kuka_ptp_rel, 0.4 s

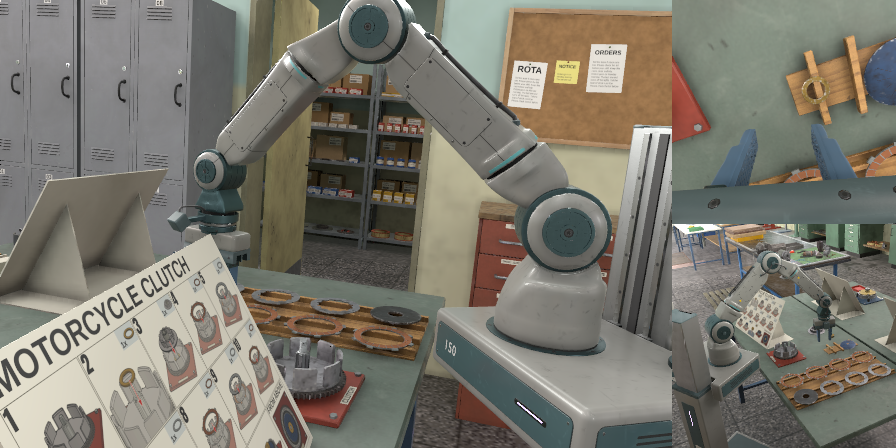R joints 28 42 -11 96 11 43 -88, 502 -319 98, 0 0 -100, 69 -73 0, 50. Torso joints 597. Base. Camera 604 668 415, -30 -94 -17, -95 29 8

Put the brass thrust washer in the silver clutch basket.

PTP_REL {A1 0.37, A2 7.66, A3 2.19, A4 -9.56, A5 -1.15, A6 1.88, A7 -2.55}
